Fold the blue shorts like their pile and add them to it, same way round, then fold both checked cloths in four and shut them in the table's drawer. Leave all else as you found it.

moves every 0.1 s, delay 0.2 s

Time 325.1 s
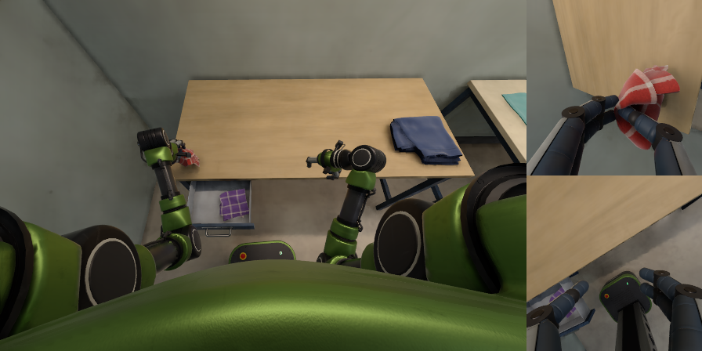C564 R556667338498598520591510460070t500456645i512542646m488543647e552652245 L404676366494569572490571430000t500513644i512498646m488497645e439651260

L484501477503481494500
L483501477502481494500
L482502475501481494500
L483503475500482494500
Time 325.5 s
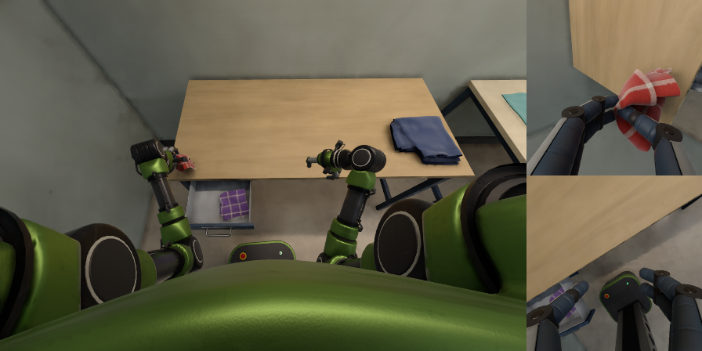C564 R556667338498598520591510460070t500456645i512542646m488543647e552652246 L398677358482566573510575435000t500513644i512498646m488497645e440652253

L483504475500481493500
L483504476500481493500
L484505476500481493500
L484505477500481494500
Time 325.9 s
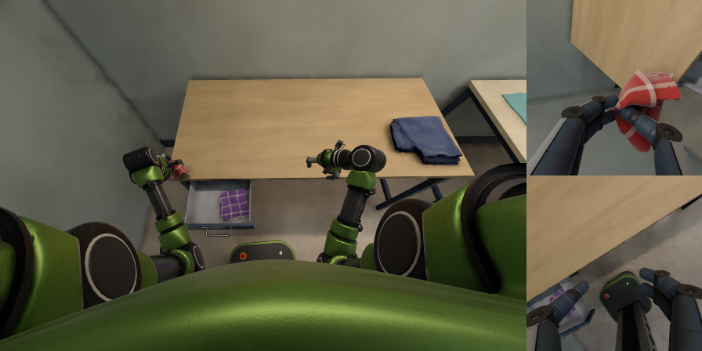C564 R556667338498598520591510460070t500456645i512542646m488543647e552652246 L392678349472567568531574440000t500513644i512498646m488497645e442653249

L485506478500481494500
L486507479500481494500
L488507480500481493500
L490507481499482493500
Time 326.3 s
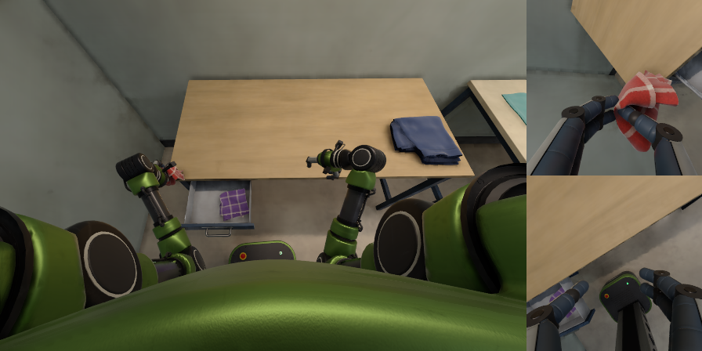C564 R556667338498598520591510460070t500456645i512542646m488543647e552652246 L386680341462570560549571449000t500513644i512498646m488497645e443653246

L491508482498482493500
L492509482497482493500
L492511482496482493500
L492512482495482493500
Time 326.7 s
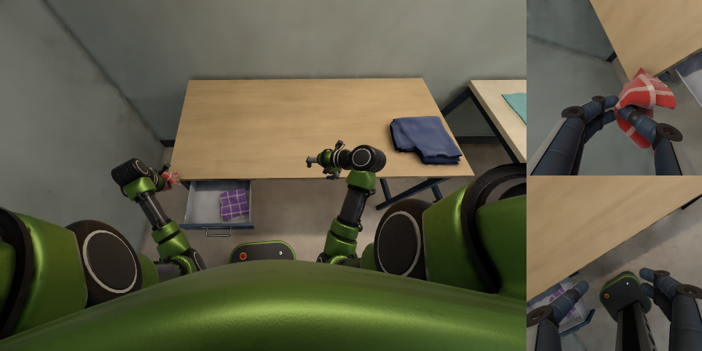C564 R556667338498598520591510460070t500456645i512542646m488543647e552652246 L383683335456574550565565461000t500513644i512498646m488497645e444653245

L492514483495482492500
L493516484495482492500
L494517485495483492500
L495518487495483492500
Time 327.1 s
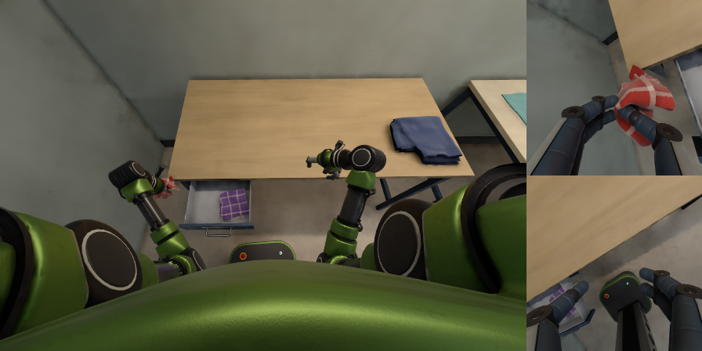C564 R556667338498598520591510460070t500456645i512542646m488543647e552652246 L380688328453581536578557474000t500513644i512498646m488497645e443653246

L496518489495482492500
L498519491495482492500
L500524492495484491500
L503529494494486490500
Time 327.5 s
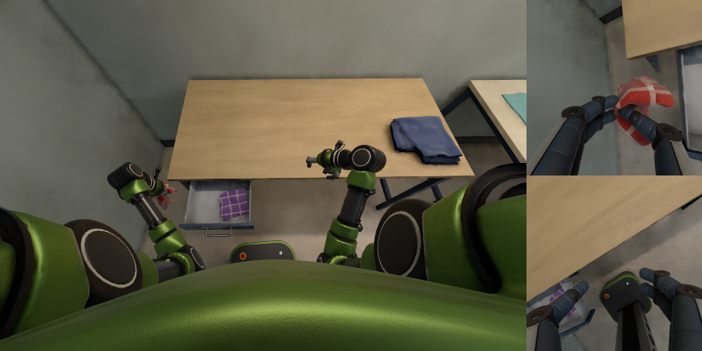C564 R556667338498598520591510460070t500456645i512542646m488543647e552652246 L378695324456587521587547489000t500513644i512498646m488497645e441653248

L507532495494488490500
L511532497494490490500
L519529498496494491500
L526526498497497492500
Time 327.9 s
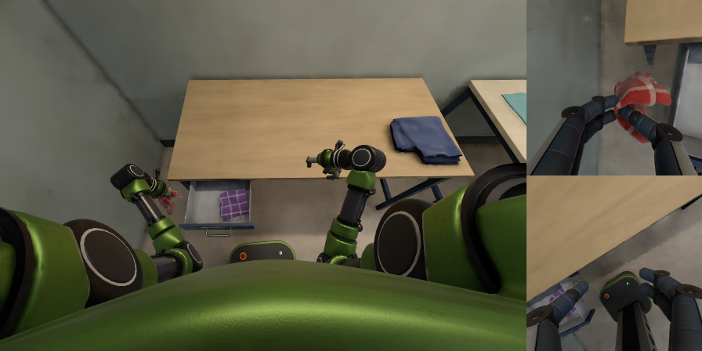C564 R556667338498598520591510460070t500456645i512542646m488543647e552652246 L380705322464593508593536501000t500513644i512498646m488497645e438652251

L531520499499499494500
L534516499499500495500
L536512500
L537510500
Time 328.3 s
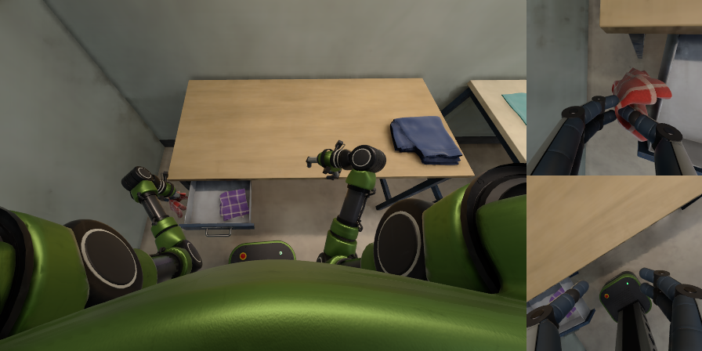C564 R556667338498598520591510460070t500456645i512542646m488543647e552652246 L389715322472596503596528504000t500513644i512498646m488497645e440652250

L538508501
L538507500
L536505500
L532503500
